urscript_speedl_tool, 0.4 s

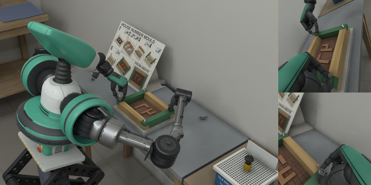R 161 1011 1427, -36 90 25, 50 -4 87, 8, tips 17 30 124, 16 62 126, 7 45 66, -10 42 59, -22 40 53. L -92 1012 1509, 4 100 -1, -97 4 24, 8, tips 15 -29 125, 16 -60 126, 6 -45 63, -10 -43 56, -22 -42 51. Base. Camera 1089, 0 55 84, 100 0 0

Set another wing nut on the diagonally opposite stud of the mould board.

speedl(in_tool([0.000, 0.000, 0.000, 0.00, 0.00, 0.00]), a=5) # right
rq_move(224) # right
set_thumb([0.000, -0.005, 0.000]) # right
set_index([0.000, 0.011, 0.000]) # right
set_middle([0.000, -0.001, 0.004]) # right
set_ring([0.000, 0.000, 0.002]) # right
set_little([0.001, -0.001, 0.004]) # right
speedl(in_tool([0.000, 0.000, 0.000, 0.00, 0.00, 0.00]), a=5) # left
rq_move(220) # left
set_thumb([-0.001, 0.010, 0.001]) # left
set_index([-0.003, -0.012, 0.001]) # left
set_middle([0.000, 0.000, 0.003]) # left
set_ring([0.000, 0.003, 0.003]) # left
set_little([0.000, 0.000, 0.000]) # left
set_base([0.000, 0.000, 0.000])
